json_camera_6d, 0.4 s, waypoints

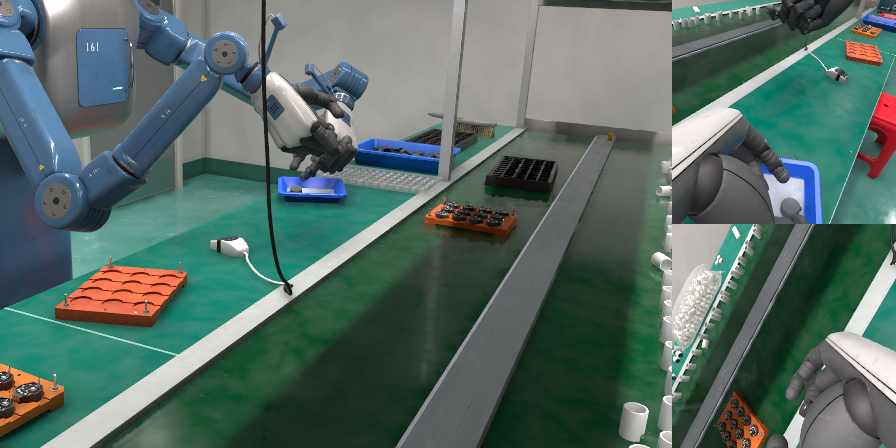R 22 -190 1443, 76 16 63, 24 84 -50, 28, tips 23 32 155, 23 101 156, 9 62 105, -14 57 94, -31 56 85. L -85 -135 1763, -63 77 8, -42 -42 80, 26, tips 21 -33 176, 22 -99 178, 9 -61 105, -14 -57 94, -30 -56 84. Camera 1196, 5 -96 -28
{"right": {"position": [0.022, -0.190, 1.443], "rotation": [0.611, -0.525, -0.592, 0.236, 0.835, -0.497], "gripper": 0.028, "thumb": [0.023, 0.032, 0.155], "index": [0.023, 0.101, 0.156], "middle": [0.009, 0.062, 0.105], "ring": [-0.014, 0.057, 0.094], "little": [-0.031, 0.056, 0.085]}, "left": {"position": [-0.085, -0.135, 1.763], "rotation": [-0.654, -0.472, -0.591, -0.419, -0.425, 0.803], "gripper": 0.026, "thumb": [0.021, -0.033, 0.176], "index": [0.022, -0.099, 0.178], "middle": [0.009, -0.061, 0.105], "ring": [-0.014, -0.057, 0.094], "little": [-0.030, -0.056, 0.084]}}

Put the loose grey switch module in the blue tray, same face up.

{"right": {"position": [0.021, -0.191, 1.444], "rotation": [0.611, -0.526, -0.592, 0.237, 0.835, -0.497], "gripper": 0.028, "thumb": [0.023, 0.032, 0.155], "index": [0.023, 0.101, 0.156], "middle": [0.009, 0.062, 0.105], "ring": [-0.015, 0.058, 0.094], "little": [-0.030, 0.056, 0.085]}, "left": {"position": [-0.086, -0.126, 1.763], "rotation": [-0.657, -0.467, -0.592, -0.424, -0.421, 0.802], "gripper": 0.026, "thumb": [0.021, -0.033, 0.176], "index": [0.021, -0.099, 0.178], "middle": [0.009, -0.062, 0.105], "ring": [-0.014, -0.057, 0.094], "little": [-0.030, -0.056, 0.085]}}
